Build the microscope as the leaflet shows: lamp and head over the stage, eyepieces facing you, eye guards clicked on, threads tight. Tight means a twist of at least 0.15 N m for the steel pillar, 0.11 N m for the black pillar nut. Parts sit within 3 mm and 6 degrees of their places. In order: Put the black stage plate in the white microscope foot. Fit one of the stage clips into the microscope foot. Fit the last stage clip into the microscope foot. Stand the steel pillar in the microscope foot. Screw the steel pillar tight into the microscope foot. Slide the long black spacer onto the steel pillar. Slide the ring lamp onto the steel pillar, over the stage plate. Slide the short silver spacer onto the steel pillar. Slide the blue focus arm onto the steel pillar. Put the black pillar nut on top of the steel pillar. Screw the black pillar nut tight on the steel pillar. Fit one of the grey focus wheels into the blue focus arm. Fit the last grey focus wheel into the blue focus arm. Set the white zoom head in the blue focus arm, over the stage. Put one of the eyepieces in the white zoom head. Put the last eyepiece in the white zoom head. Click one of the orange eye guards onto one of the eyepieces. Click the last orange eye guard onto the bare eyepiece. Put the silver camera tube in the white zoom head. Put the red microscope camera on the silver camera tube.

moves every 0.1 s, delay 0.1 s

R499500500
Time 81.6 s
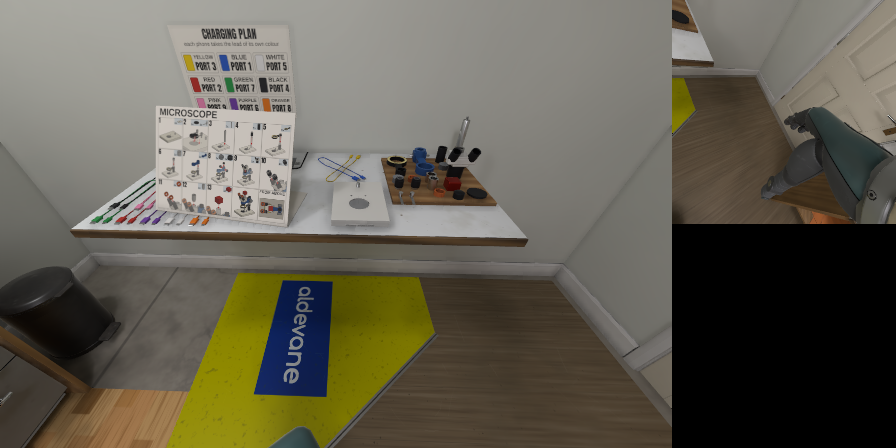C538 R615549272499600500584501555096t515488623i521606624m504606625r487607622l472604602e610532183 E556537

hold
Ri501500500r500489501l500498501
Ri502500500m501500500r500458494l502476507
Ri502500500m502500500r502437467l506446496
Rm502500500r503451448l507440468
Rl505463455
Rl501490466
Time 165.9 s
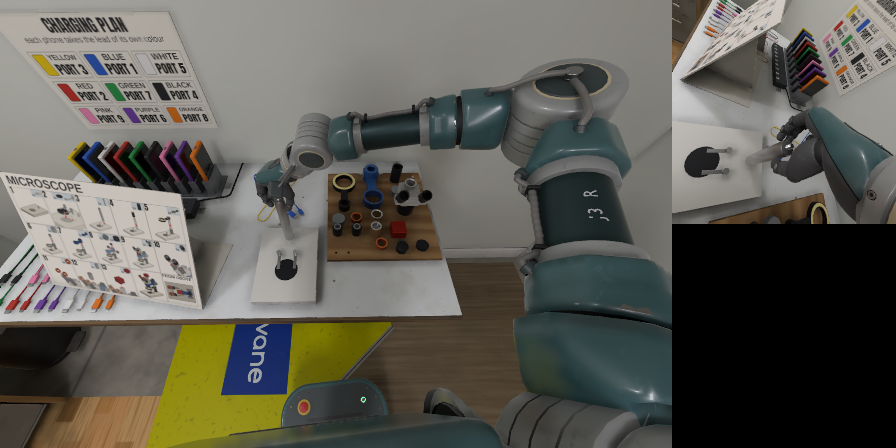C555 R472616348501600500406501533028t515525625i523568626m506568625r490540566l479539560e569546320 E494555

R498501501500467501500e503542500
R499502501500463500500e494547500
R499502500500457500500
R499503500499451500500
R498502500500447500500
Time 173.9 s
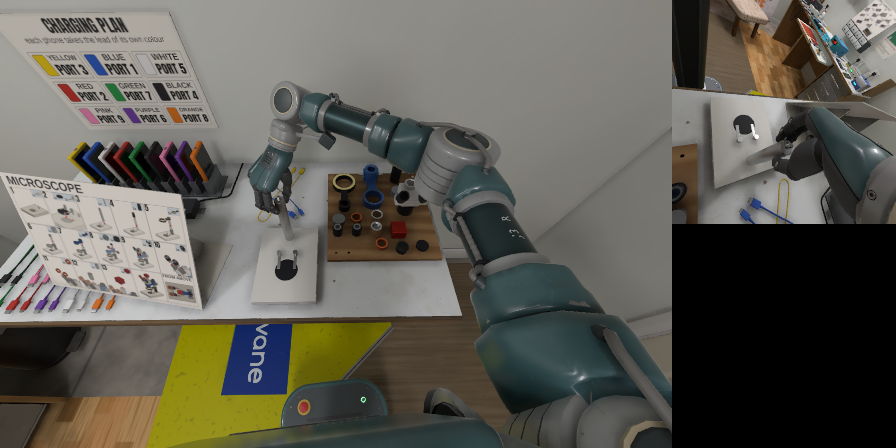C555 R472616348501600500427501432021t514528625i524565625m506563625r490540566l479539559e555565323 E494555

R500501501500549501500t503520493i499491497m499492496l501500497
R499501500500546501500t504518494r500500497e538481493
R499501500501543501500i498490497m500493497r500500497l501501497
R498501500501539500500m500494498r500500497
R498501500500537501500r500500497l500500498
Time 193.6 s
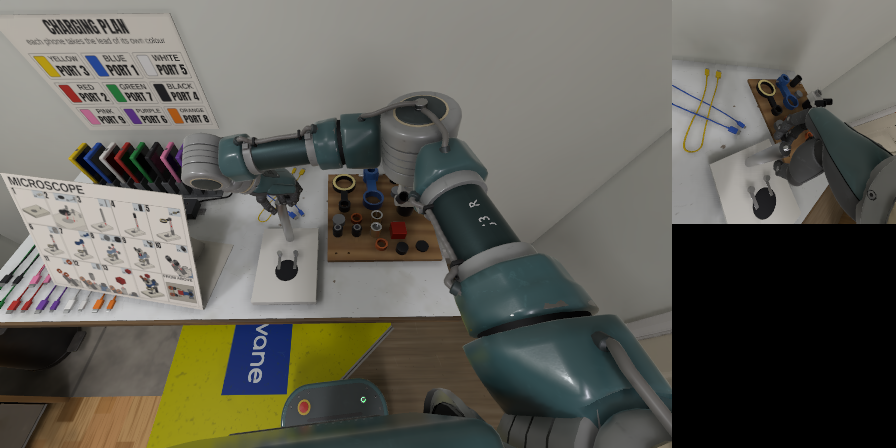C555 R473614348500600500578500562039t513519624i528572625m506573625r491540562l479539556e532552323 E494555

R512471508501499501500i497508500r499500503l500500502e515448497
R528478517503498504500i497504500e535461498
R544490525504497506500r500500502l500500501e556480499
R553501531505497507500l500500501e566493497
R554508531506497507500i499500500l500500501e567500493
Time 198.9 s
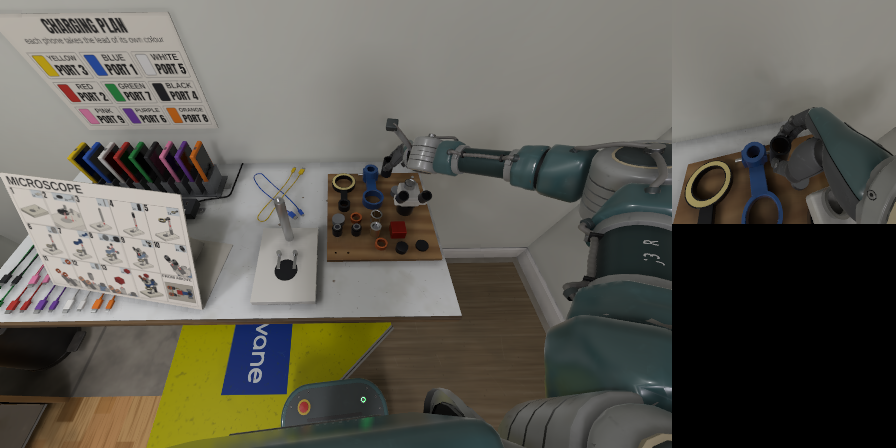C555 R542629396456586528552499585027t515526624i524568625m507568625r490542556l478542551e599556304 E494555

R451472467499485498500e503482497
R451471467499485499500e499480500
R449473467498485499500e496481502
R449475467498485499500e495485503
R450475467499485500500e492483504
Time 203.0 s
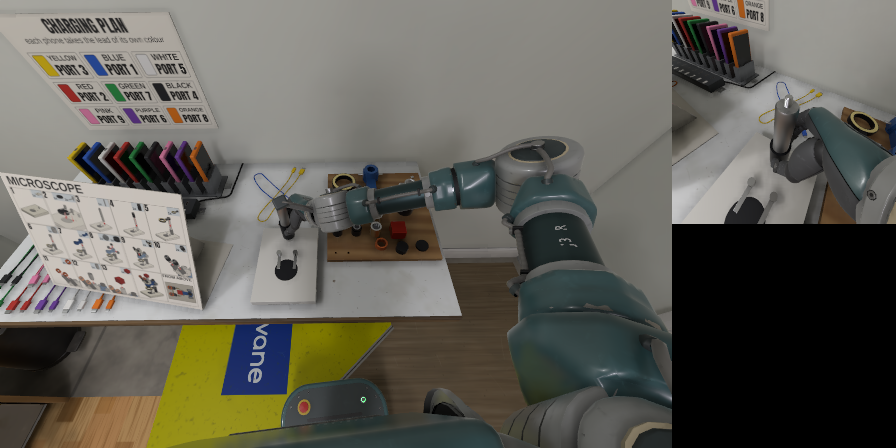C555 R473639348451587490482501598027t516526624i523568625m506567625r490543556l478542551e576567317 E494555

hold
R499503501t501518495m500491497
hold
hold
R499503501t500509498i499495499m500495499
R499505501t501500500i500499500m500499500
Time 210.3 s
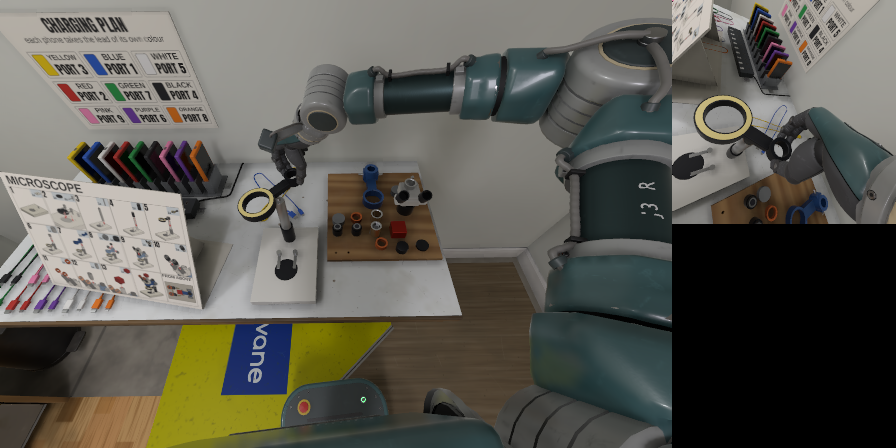C555 R480599354501600496419503559029t516524624i523568626m506567625r490543555l478542551e574537317 E494555

R484503490498463503500t504544480
R486506491499467502500
R487508493499473502500e491520505
R491509496499482501500
R495509498499489501500
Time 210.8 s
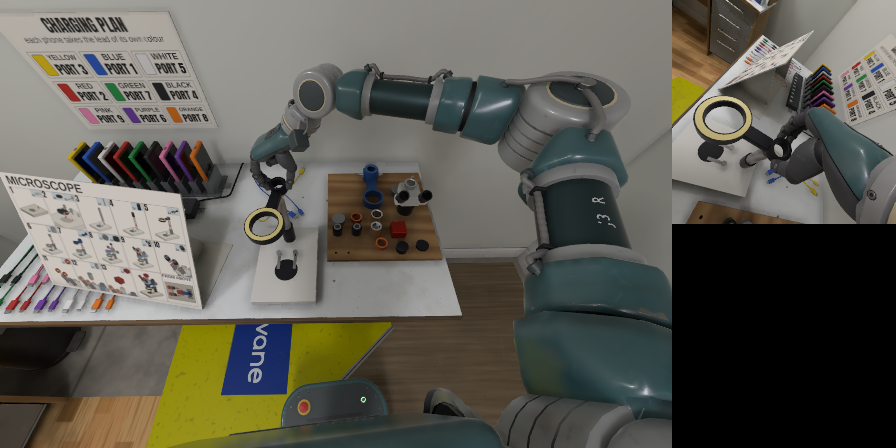C555 R473601348500600494400500504029t515524624i523568626m506567625r490543555l478542551e569548321 E494555

R498507500
hold
hold
hold
R499505502497499499500
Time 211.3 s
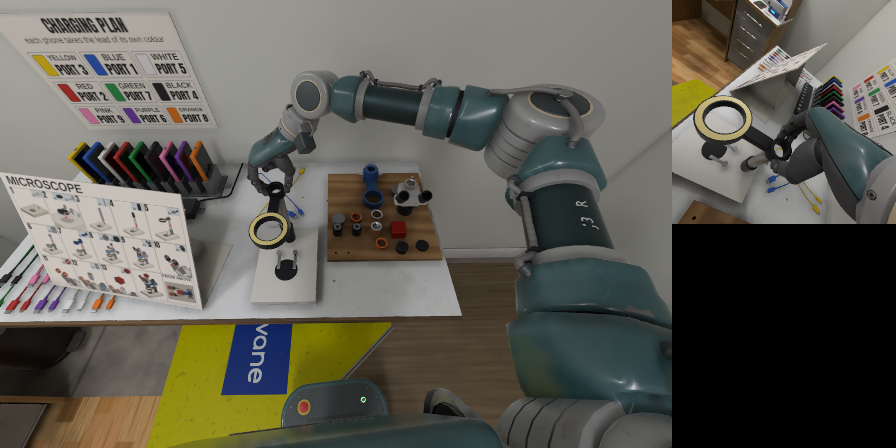C555 R472603348499600494400499498029t515524624i523568626m506567625r490543555l478542551e568550321 E494555

R498509503494498499500
R498512503492497499500
R498511503492497500500
R498510502494499500500
R499509501
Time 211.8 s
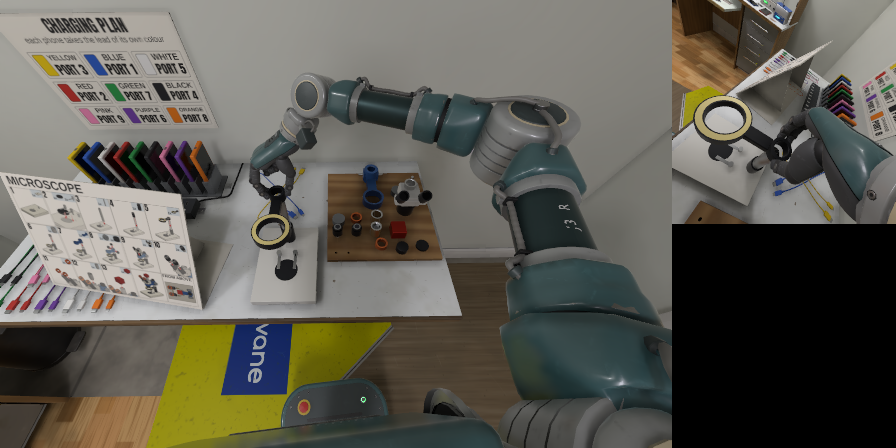C555 R472607349500599483400499493029t515524624i523568626m506567625r490543555l478542551e564556322 E494555

R499509500
R499508501
Rt503544480m499480492
hold
hold
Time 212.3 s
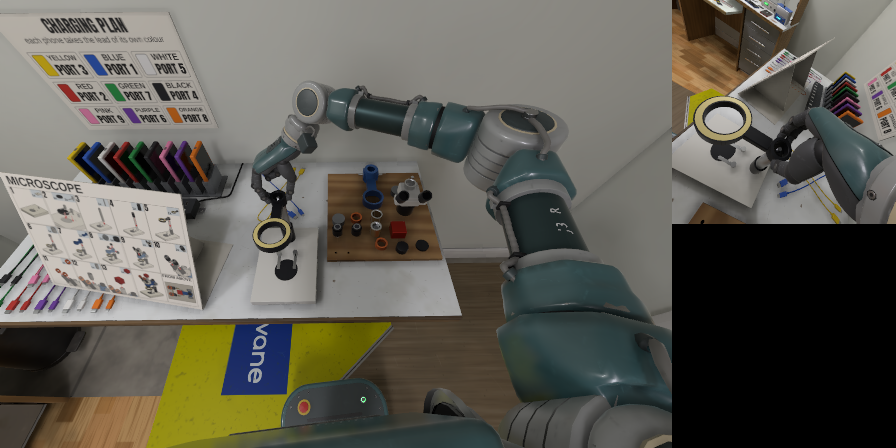C555 R472610348501598482400500494029t515524624i523568626m506567625r490543555l478542551e564557322 E494555

R498508501499500500500t503541482i498478492m500482493
R498514502497500500500t502534487i499482494m500485495
R498516503489500500500t501526492i499486496m500489497e492511501
R498516505481500499500t500522494i499488497m499491498
R498518506477500498500t500519495i499490497m500493498
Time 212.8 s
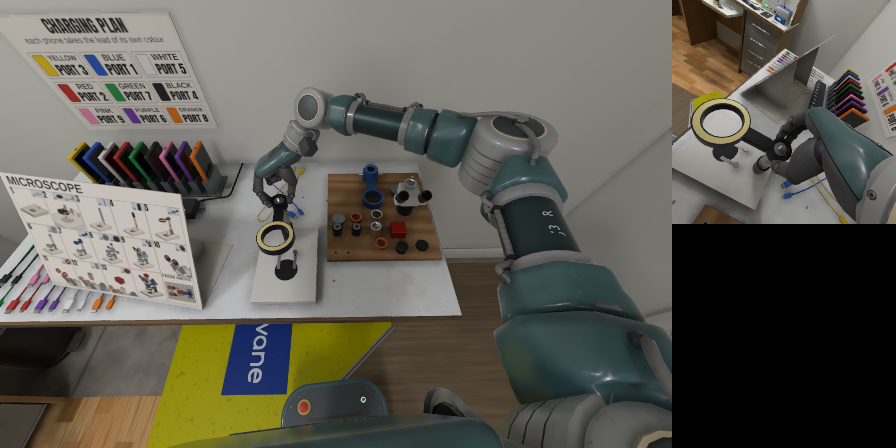C555 R472614349501596471400499494029t514523624i524568626m506567625r490543555l478542551e559562323 E494555

R498518506476500498500t500517496i499491497m500494498
R498517504480500499500t501516497i498492498
R499517503486499499500t501514497m500495499
R499522502492499499500t502514497i499493498m500496499
R498527501t502513497i499493498m500496499
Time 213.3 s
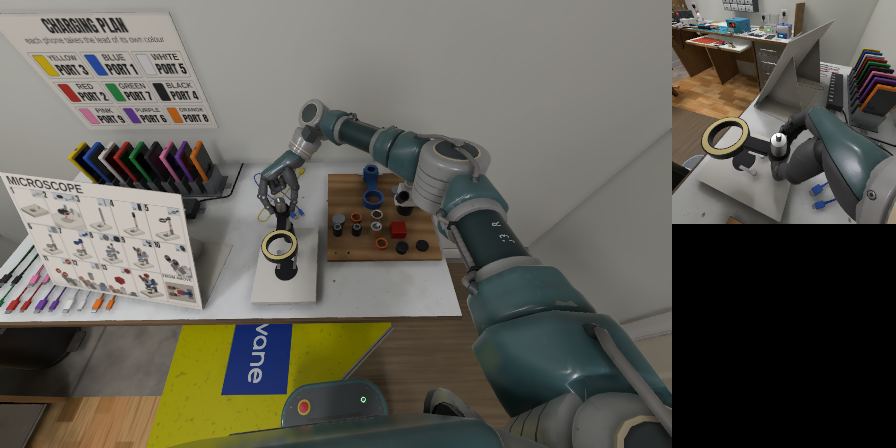C555 R472623349503581441400499493031t513522625i524568626m506567625r490543555l478542551e544572322 E494555

R499527501
R499523501m500497499
R499517501t503512497e498504499
R499511501t503512498
R499506501
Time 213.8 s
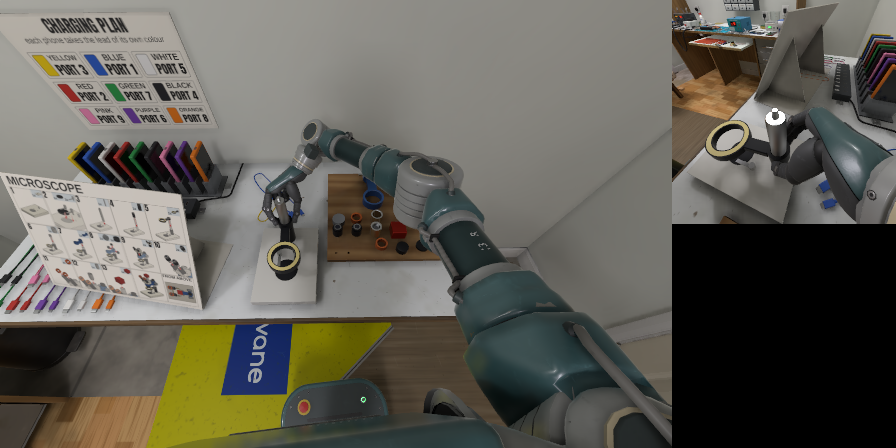C555 R472634349503580440400499493031t514522624i524568626m506568625r490543555l478542551e540577321 E494555

hold
Rm500497500
hold
hold
R499502501500502500500
R499502501500504500500
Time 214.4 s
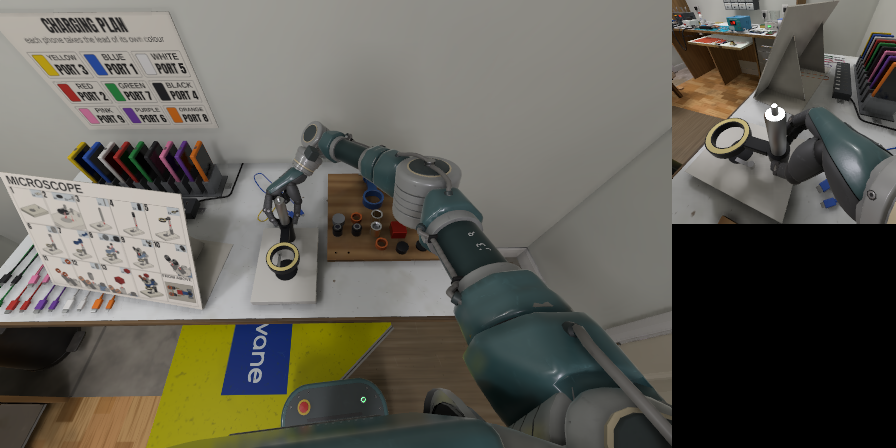C555 R472634349503580440400499494031t514522624i524568625m506568625r490543555l478542551e541577321 E494555

hold
hold
hold
R499504501t501506499i499497499m500498499
R499505501t500501500i500500501m500500501
R499505501t500499500i500501500m500501500
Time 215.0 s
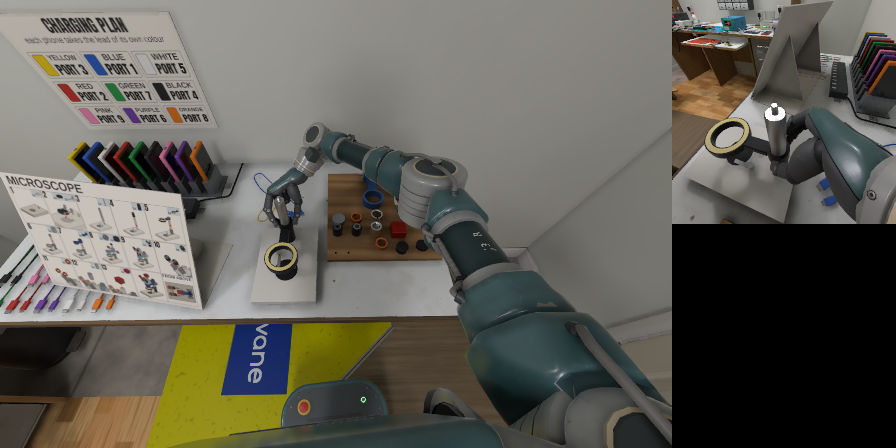C555 R472634349501580440400499497032t515521625i524569626m506568625r490543555l478542551e542577321 E494555

Rt500498500i500501500m500502500
Rt500498500i500502500m500502500
R499500502t500498500i500503500m500503500
R499492507t500493500i500509500m500509500r500498504l500499503
R499483513i499509500m500510500
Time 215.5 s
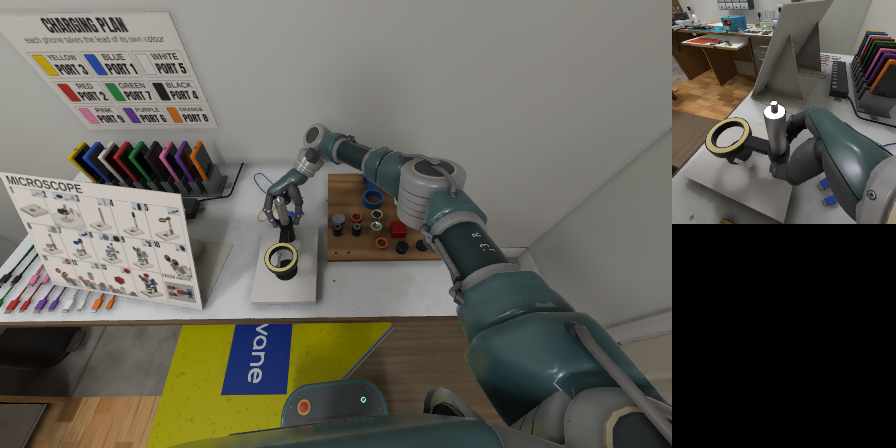C555 R472635350501580440400499497038t515518625i525572626m506571626r490543556l478542551e542577321 E494555

R503475521t500496500r500498507l501498506
R512473526502499500500r500500504l500499503
R529479527505498501500r500500504l500500503
R545488526507497501500l500500502
R556499522509497501500r500500502e539489503
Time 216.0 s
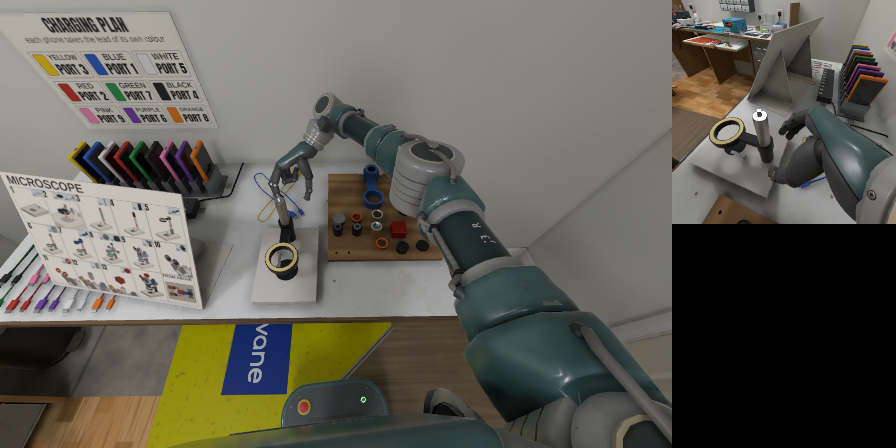C555 R484622363502584446400498494052t515513625i524580626m506580626r490541564l478540558e541570323 E494555

R559507516510496501500r500500502
R561513511509496501500l501500501
R559517509509496501500r500499501
R557521507509496500500
R555524505509496500500l500499501e536502490
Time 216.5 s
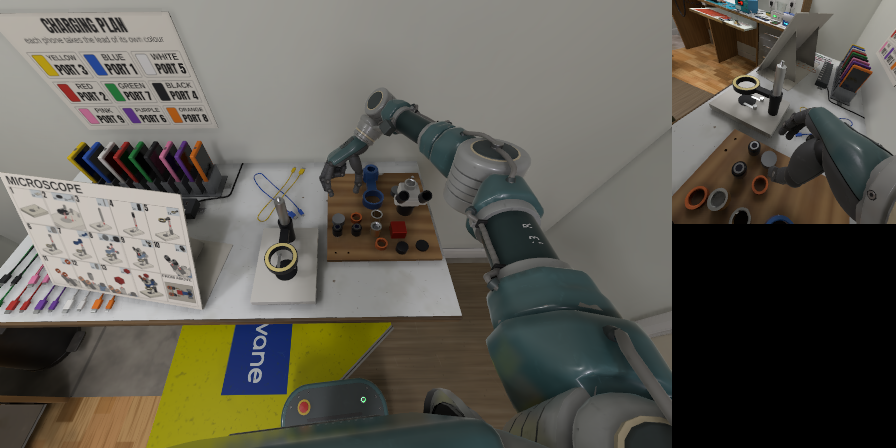C555 R514627369503592461401498488052t515513625i524580626m506580626r490540566l479540559e560569321 E494555

R547525502508496500500
R538524500506497500500
R523521499504498500500
R512516499
R503510499501499499500
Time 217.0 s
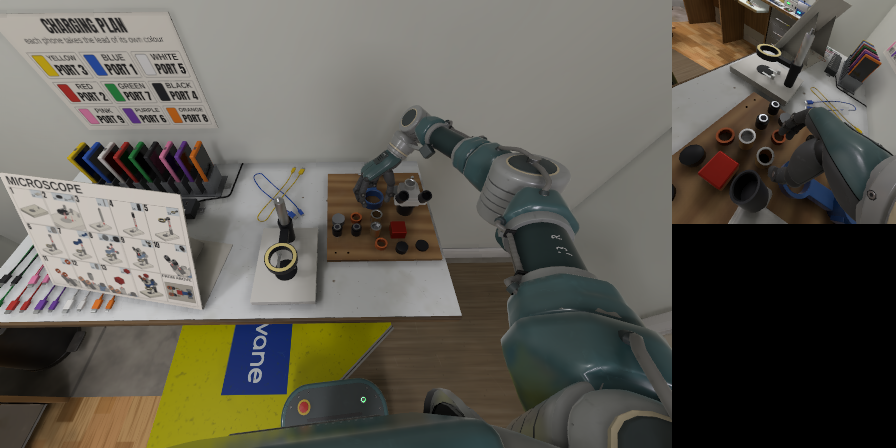C555 R535640369504596472402499482052t515513625i524580626m506580626r490540566l479539560e574573316 E494555

hold
hold
hold
hold
R499508498t500503500i500497500m500497500
R500515496t500505500i500494500m500494500
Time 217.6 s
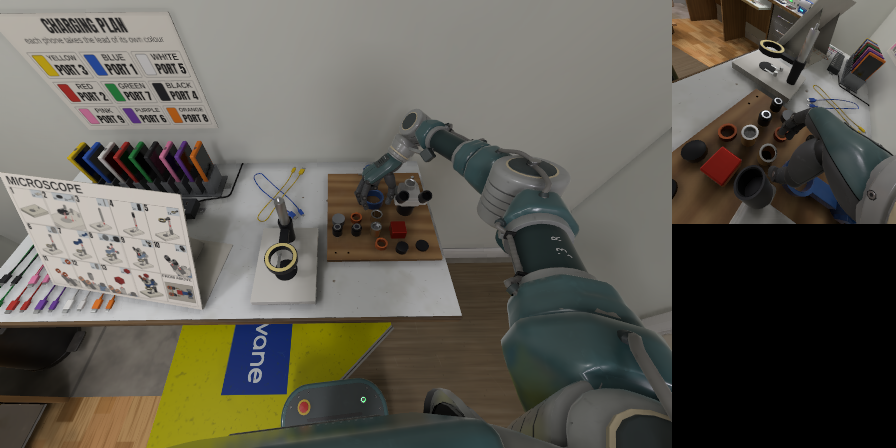C555 R535640369505596472402500482052t515513625i524580626m506580626r490540566l479539560e574573316 E494555

R501520495t500505500
R500521495t500505500i500493500m500494500
R499519495t500504500i500493500m500494500
R500515496t500505500i500493500m500494500
R500508499t500505500i500493500m500494500
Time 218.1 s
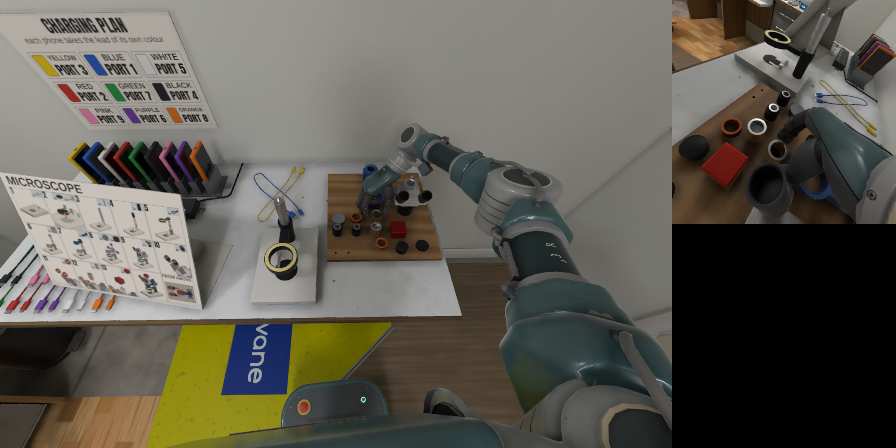C555 R535650366505596472402500482035t515520625i524570626m506571626r490540566l479539560e574578315 E494555

Rt500505500i500493500m500494500
Rt500500499i500498499m500494499
Rt500502499i500496499m500499499
Rt501511498i499493498m500497498r500500499l500501499
Rt502520496i499490498m500494498r500500497l501500497
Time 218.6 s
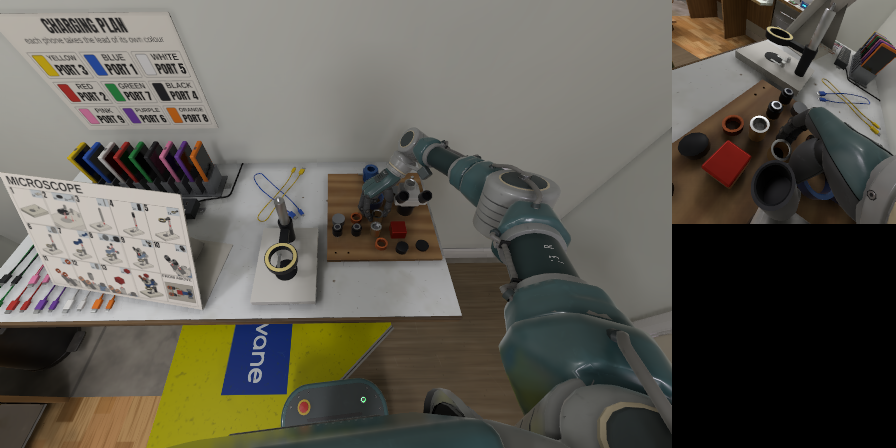C555 R536651366505596473402500482029t515521624i524565626m506565625r490540566l479539560e574579315 E494555

Rt502524494i498488497m499491497l501500497
Ri498487496r500500497l501500497
Rr500500497l501500497
hold
R499500500t503522494r500500497l500500498
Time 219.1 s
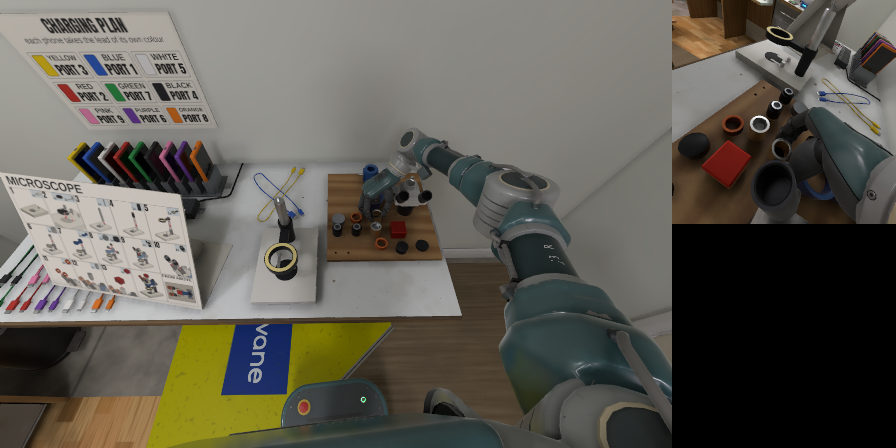C555 R535651366505596472402500482026t514524624i524564626m506565625r491540561l480539555e574579315 E494555

R498491500
R496480500500502500500r499500497l500501498e515485498
R486466498501507500500e526477494
R475457494502513500500e534475489
R465453490503519499500r500501499l500501499e533475489
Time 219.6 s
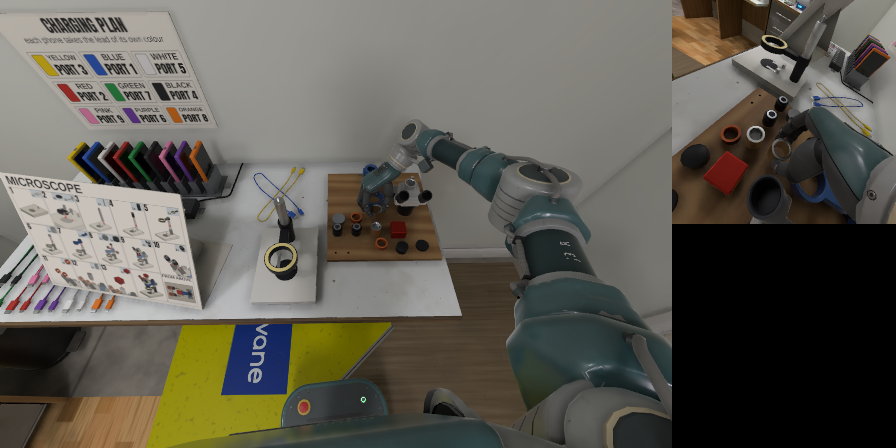C555 R533642365504596473401500486026t514524624i524564626m506564625r490540558l479540553e580573314 E494555

R458455488502523500500e528474489
R453458487502525500500
R450461487502527501500r500502499l500501499
R449464486501528501500
R449468486500528501500
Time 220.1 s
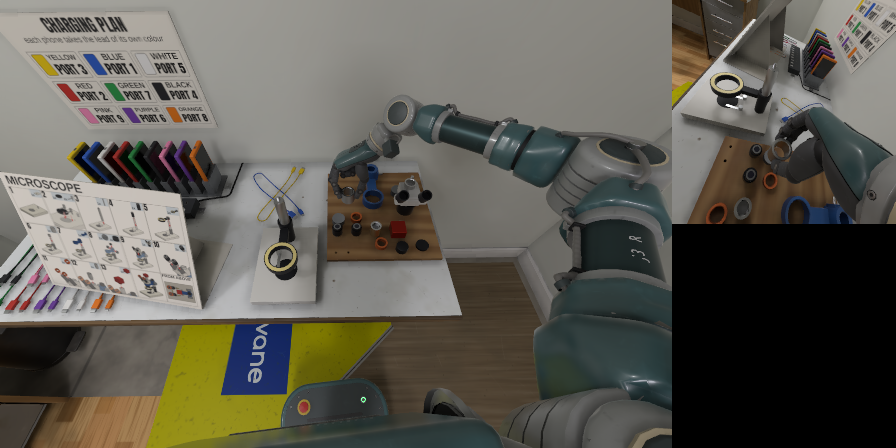C555 R507616358493598479406500533026t515524624i525564626m506564625r490542557l478541551e592556310 E494555

R451473487500527502500e490459505
R454477487499526502500
R456480488498525502500
R457486488498525502500
R462492490498523502500
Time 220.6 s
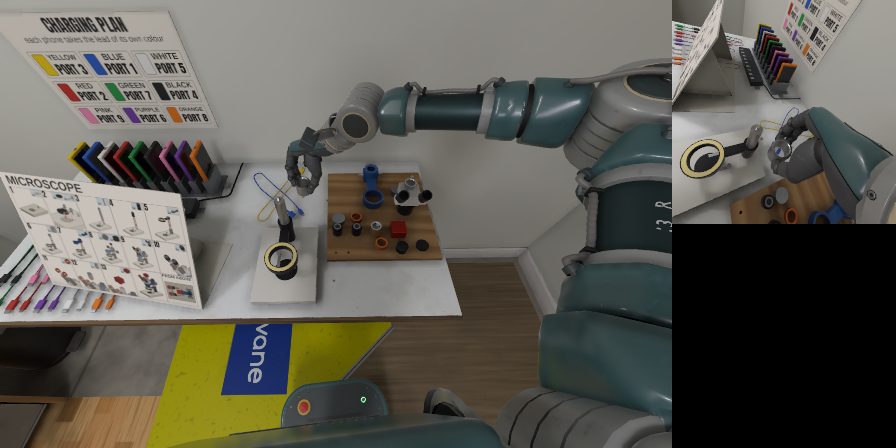C555 R484603352483597483429499570026t515524624i525564626m506564625r490542556l478542551e583539313 E494555

R473500494498517502500
R485505498499510502500
R494506500
R497503500
hold
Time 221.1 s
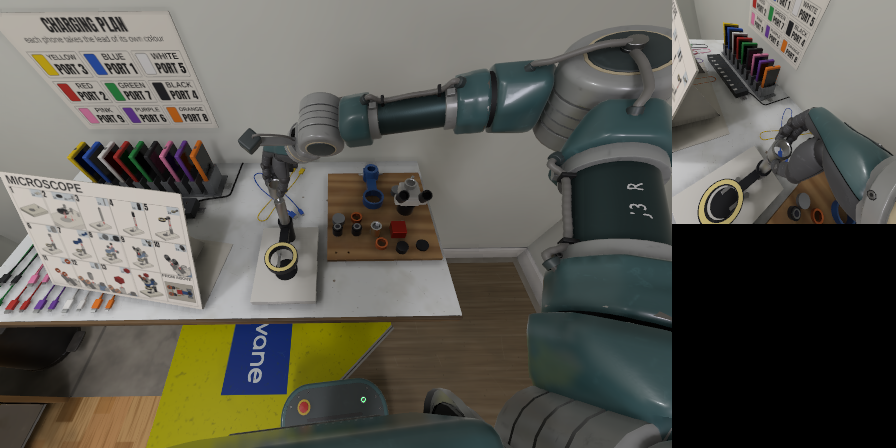C555 R472601348476596487449499586026t515524624i525564626m506564625r490542556l478542551e574535317 E494555

hold
R499508501500500499500
R499514501500500498500
R499515501
R499513501
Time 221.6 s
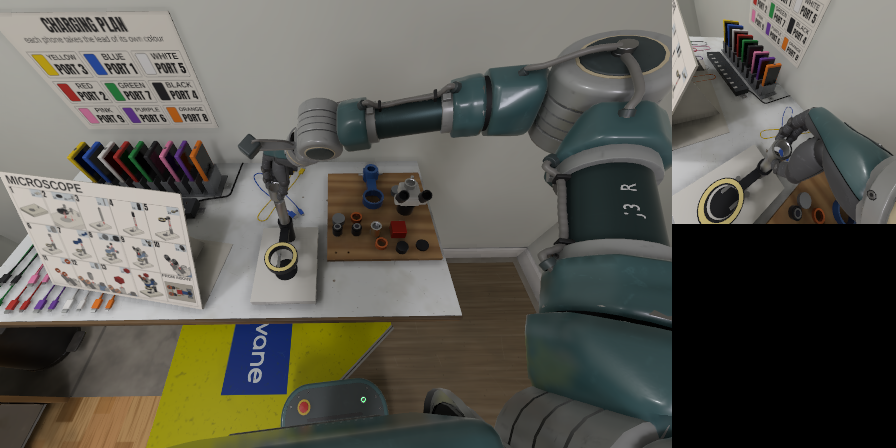C555 R472605348477597487449500586026t515524624i525564626m506564625r490542556l478542551e573537318 E494555

R499511501e501502500
R499510501
hold
hold
hold
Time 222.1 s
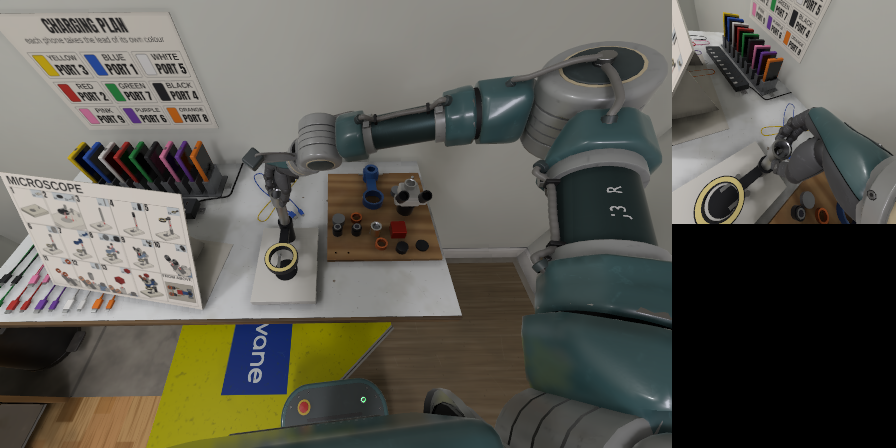C555 R472609348478597487449500586026t515524624i524564626m506564625r490542556l478542551e572539318 E494555

R499511501i497486496r499501499
R499521501
R499528501
R499530501
R499530501e501514501
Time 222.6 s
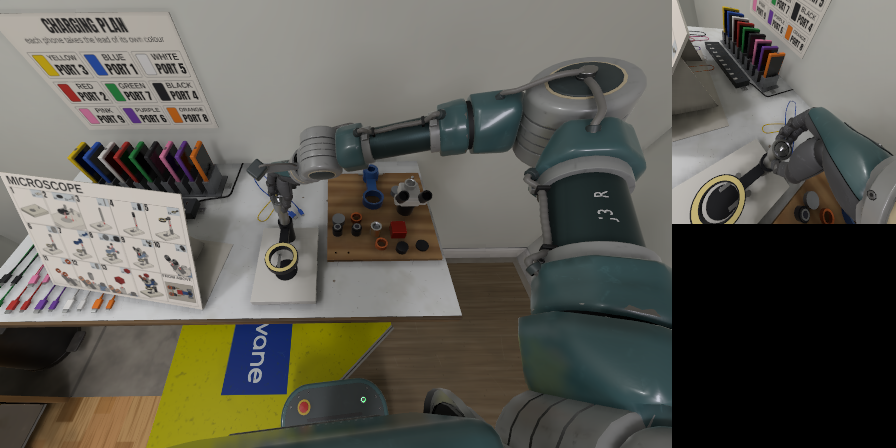C555 R472616348478597487449500586026t515524624i524564626m506564625r490543556l478542551e572544319 E494555

R499526500e499512501
R499519500e502509500
R499512501e504507499
R499507501
hold
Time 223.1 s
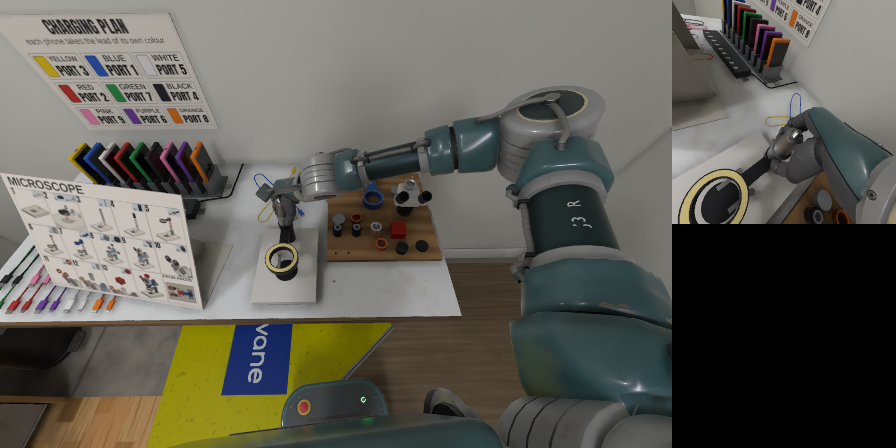C555 R472628348478597487449500586026t515524625i524564626m505564625r489543556l478542551e570551320 E494555

hold
hold
R499504501t501511498i499493498m500496499
R499505501t500499500i500499500m500499500
Ri500501500m500501500
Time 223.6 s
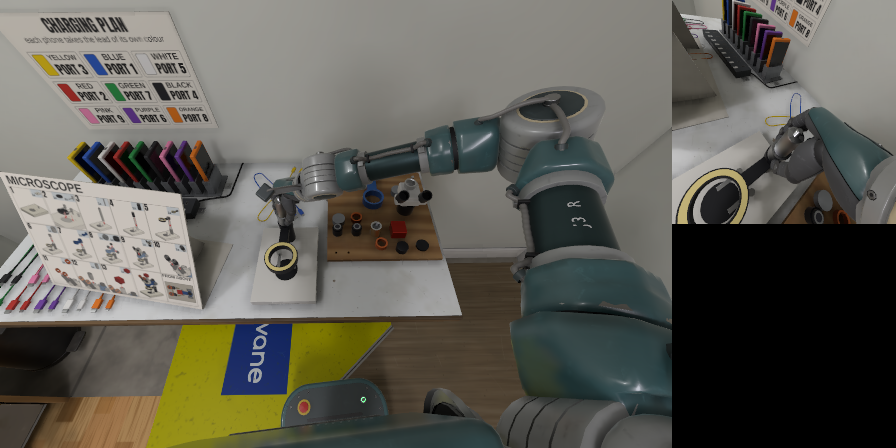C555 R472627348477597487449500586026t515523625i524565626m505564625r489543556l478542551e570551320 E494555

R499503501t500499500i500502500m500502500
R501493502t500499500i500502500m500503500
R504482504499501499500t500498500i500503500m500503500
R512478512500502499500t500493500i499511499m500509500r500499504l500499503
R520481521500504498500t500489500i499515499m500513500
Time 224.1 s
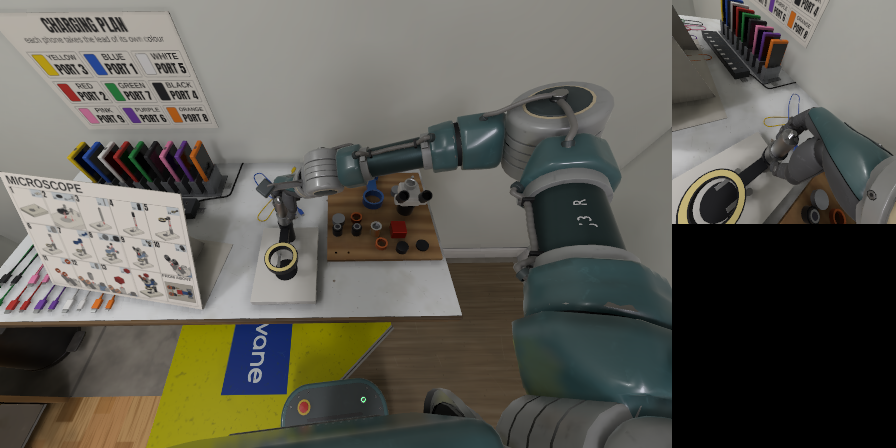C555 R474623349478597486450501586034t515520625i524569626m506568625r489543556l478542551e573547319 E494555

R532488532500507496500t500486500i500516499m501516500r500498507l501498506e516482492
R539494540500509494500t500492500i500509500l500499503
R543499544501510494500t500497500r500501503l500500503
R544503544501511494500r500500502l500500502
R543505544501511494500r500500502e510498495
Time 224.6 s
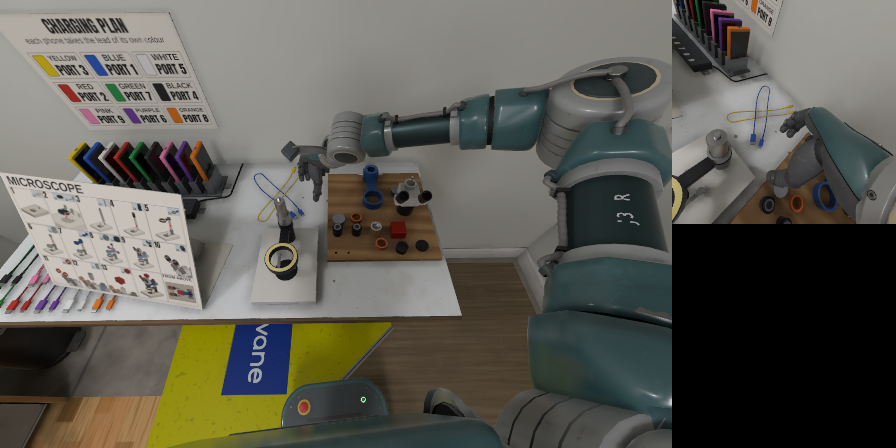C555 R492618366483598490462503592064t515507625i523586626m506586625r490541563l478540557e579542316 E494555

R543507544502511494500l501500501e506499497
R543509545502511494500r500499501l501500501e503503499
R543512544502511494500r500499501e500507501
R542515544502511494500e497509502
R540516542503511495500l500499501
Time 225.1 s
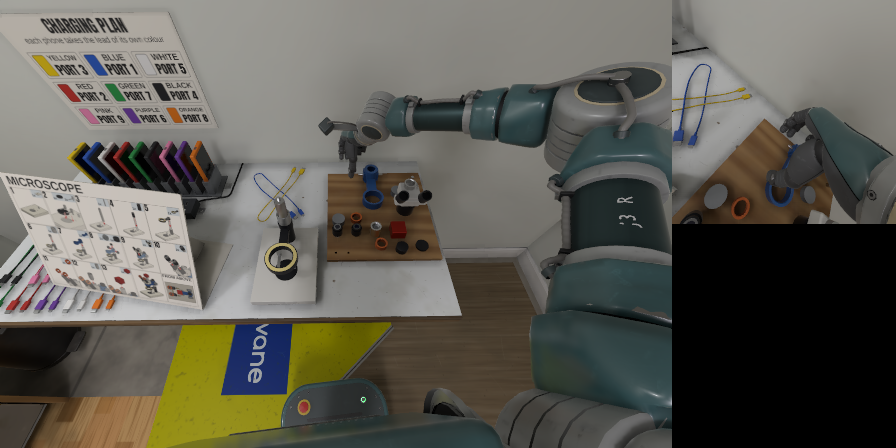C555 R516622390492600494482504598064t515507625i523586626m506586625r490540566l479540559e580543316 E494555

R534517537503510495500
R527518530502508496500
R517517520502505497500
R508515511502503498500
R503509504
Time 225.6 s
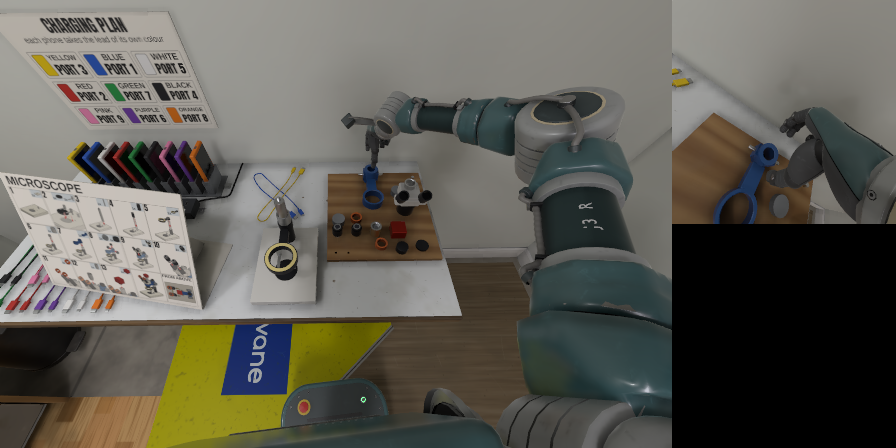C555 R534631408500600499498501600064t515507625i523586626m506586625r490540566l478539560e574552319 E494555

R500504501
R499502501500500500500
R498502501
hold
hold
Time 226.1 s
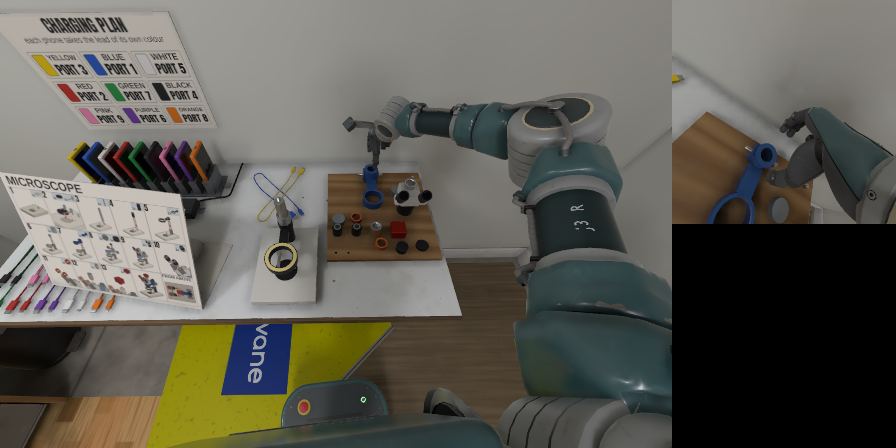C555 R535632408500600499499501600064t515507625i523586626m506586625r490540566l478539560e574552319 E494555

hold
R499509501t500503500i500497500m500495500
R499518501
R499524500t500503500i500497500m500495500e497511501
R498524500t500503500i500496500m500495500e496510501
R499521501t500503500i500496500m500495500e497510500
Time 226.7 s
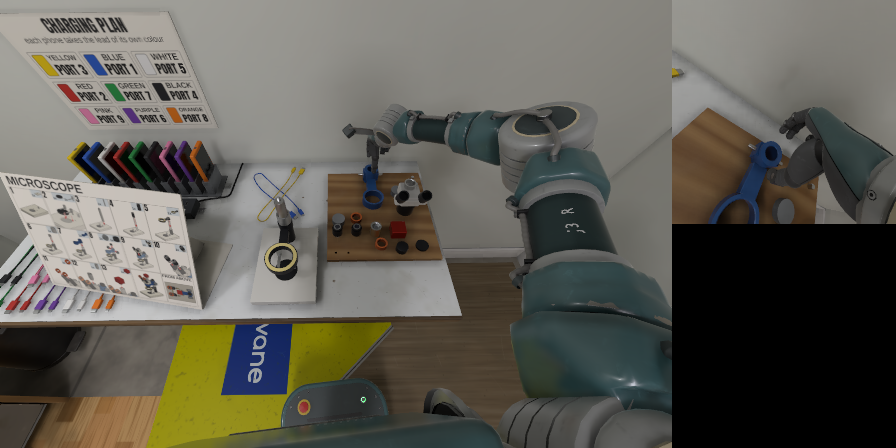C555 R535640408500600499499501600057t515510625i523583626m506580625r490540566l478539560e571557320 E494555

R499517501t500503500i500496500m500495500e498509500
R499510500t500504500i500495500m500495500
Ri500495500m500495500
Rt500504500i500494500m500495500
Rt500505500i500494500m500498500
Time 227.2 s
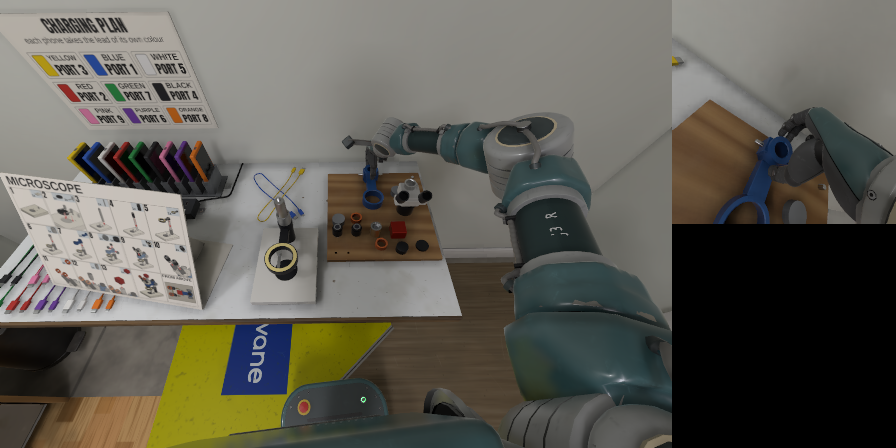C555 R535645408500600499499501600044t515515625i523575626m506573626r490540566l478539560e570559320 E494555

Rt500505500i500494500m500500499
Rt500501499i500498499m500499499
Rt501510498i500494498m500494498r500500499l501501499
R499502501t502520495i499490497m499489497r500500497l501500497
Rt502527493i499486497m499487496l501500497
Rr500500497l501500497
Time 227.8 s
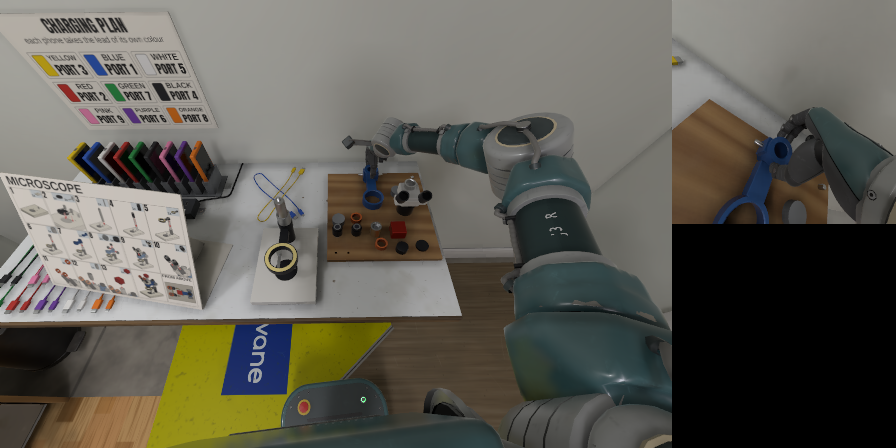C555 R535645408500600499499501600036t515519624i524571625m506570625r490540564l479539557e570559320 E494555

R499499500t502522495i499489497m500490497r500500497l501501497
R498490499t502518497i499491498m500492498
R495479497r500500497l500500498
R486465490500497500500t502520496i498490498m500491498l500500498
R476457479500494500500t502523494i498489497m500490497r500501497l500500498e517468494
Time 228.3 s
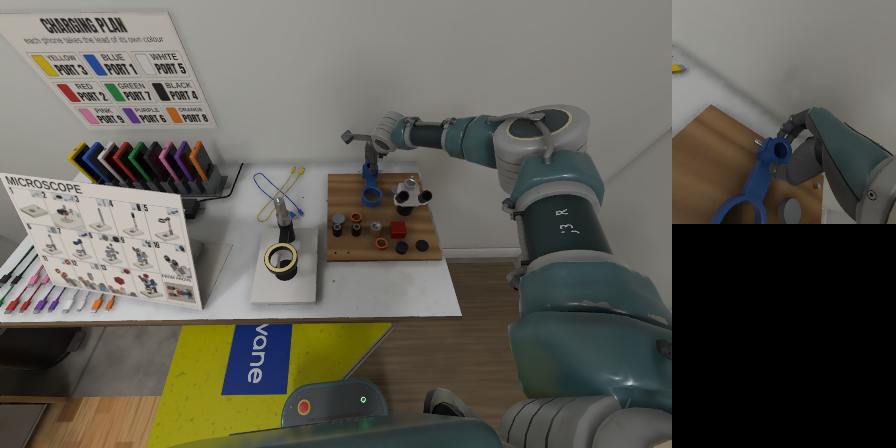C555 R532636406500600500497500600036t515519625i524570625m506570625r490540559l479540554e573554319 E494555

R468455470499493500500t502526493i498488497m500489496l500501498e515463492
R462459465499492499500t502527493i499487497r500501498
R459463462499490499500m500488496r500501499l500501499
R457465460498490500500r500501499l500501499
R457468459498490500500e500476495
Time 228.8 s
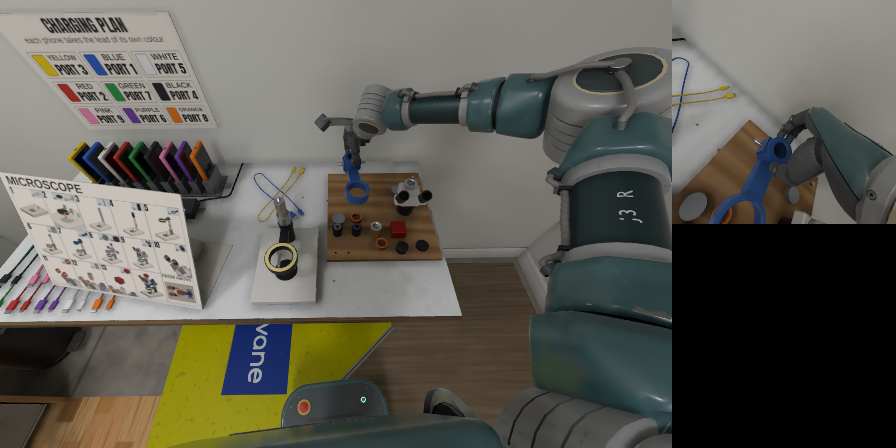C555 R515616389500600500483500599036t515519624i524570625m506569625r490541557l478541551e578540316 E494555

R455470459498490499500e495475496
R454473458498489499500m499489496r500502499e492477497
R453475457499489500500e490480498
R453477457499489500500e487483499
R454480457498489499500e483484500
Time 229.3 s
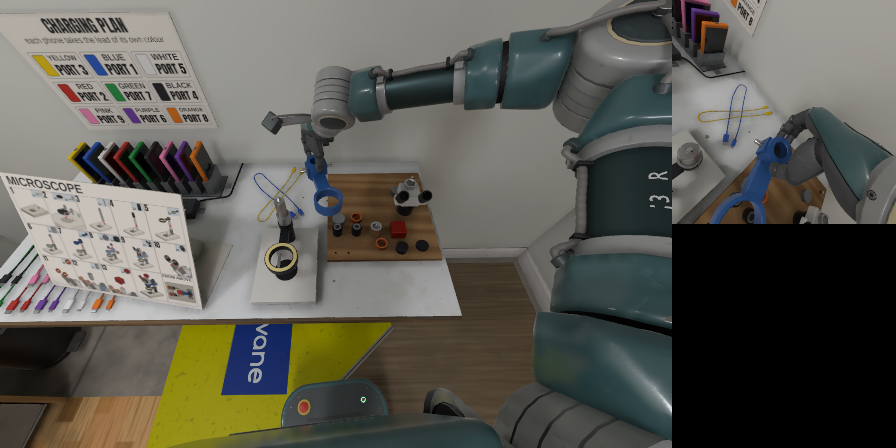C555 R491600366501600500464501593036t515519624i524570625m506569625r490543556l478542551e573528315 E494555

R457485461498490499500e482487501
R463491467499491500500e484490501
R475500478499493500500e489496501
R485506488499496500500e495500501
R493506495
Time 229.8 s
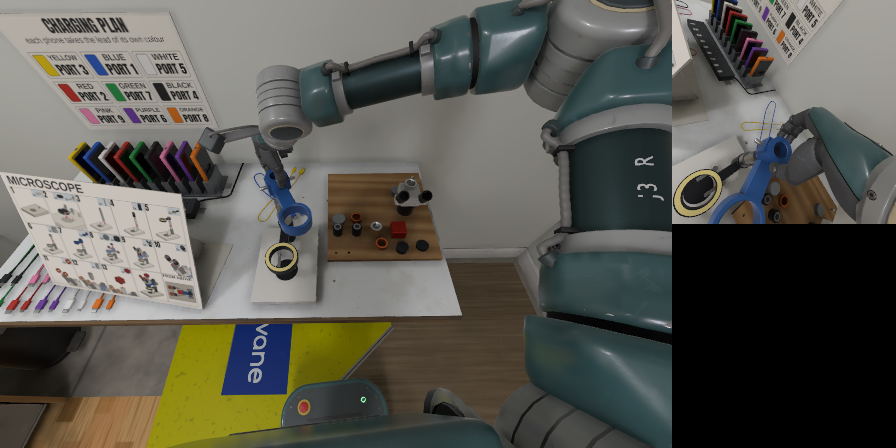C555 R473594349502600499450502586036t516519625i524570625m506569625r490543556l478542551e563522316 E494555

R497503499499499500500
hold
hold
R499507501498499499500
R499513502498498499500
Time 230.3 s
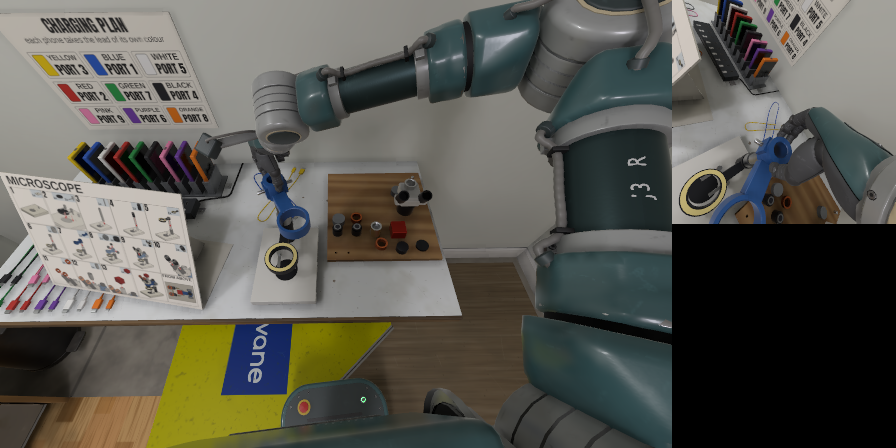C555 R472596348502600497448503586036t516519625i524570625m506569625r490543556l478542551e561523317 E494555

R498514502498498499500
R498511502
R499510501
R499508501
R499505500t501526493i498487497m500489497
